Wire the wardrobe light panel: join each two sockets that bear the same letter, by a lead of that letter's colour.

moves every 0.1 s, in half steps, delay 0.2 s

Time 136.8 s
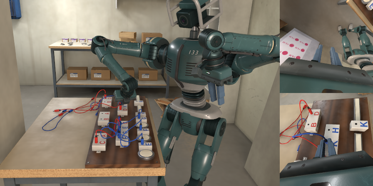C518 R475629589474571565593501537011e446551600 L568576457524596511457500590026e625531473

hold
hold
hold
hold
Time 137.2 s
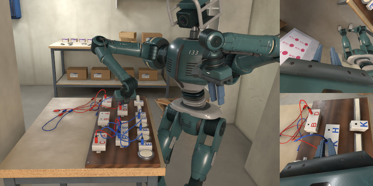C518 R475629589474571565593501537011e446551600 L568576457524596511457500590026e625531473

hold
hold
hold
R501508502496500497500
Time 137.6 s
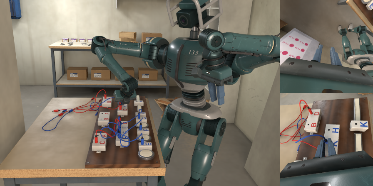C518 R475629589474571565593501537011e446551600 L568576457524596511457500590026e625531473

R501502502499500498515
R501500502502500499500
hold
hold
